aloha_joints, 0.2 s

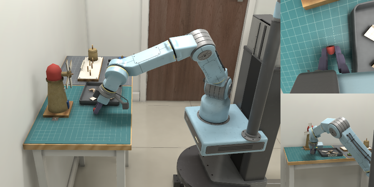R joints -52 40 -48 85 12 49 -2, 654 211 17, 45 -7 -89, -13 -99 1, 18. Torso joints 268. Base. Camera 644 1282 693, -13 -86 -49, -99 14 2
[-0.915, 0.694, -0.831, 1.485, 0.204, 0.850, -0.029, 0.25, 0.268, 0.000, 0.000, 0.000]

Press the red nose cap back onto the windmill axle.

[-0.908, 0.682, -0.840, 1.444, 0.172, 0.907, -0.039, 0.17, 0.268, 0.000, 0.000, 0.000]
